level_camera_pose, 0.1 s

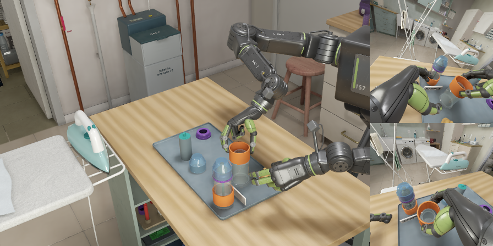R 105 823 1116, -9 84 -54, -99 1 17, 56, tips 15 10 125, 24 82 125, 7 82 125, -10 43 56, -22 42 51. L 168 838 1019, -48 55 68, 81 0 58, 69, tips 15 -5 124, 23 -89 126, 6 -89 125, -9 -40 66, -22 -39 59. Base. Camera 1774, -4 54 84, 100 8 0
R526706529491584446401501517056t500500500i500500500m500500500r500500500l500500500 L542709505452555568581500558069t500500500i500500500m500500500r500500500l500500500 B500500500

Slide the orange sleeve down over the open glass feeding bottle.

R527706529491583445401501517041t503544488i498476496m500478494r500499500 L542709505451555568581500558069t500501500l500499500
